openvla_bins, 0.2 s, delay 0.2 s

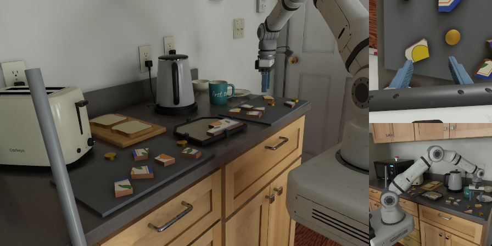R 340 -149 1291, 4 95 31, -38 30 -87, 64. Base. Camera 351, -4 -95 -32

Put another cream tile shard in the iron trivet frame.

130 129 130 128 127 128 147 128 128 128
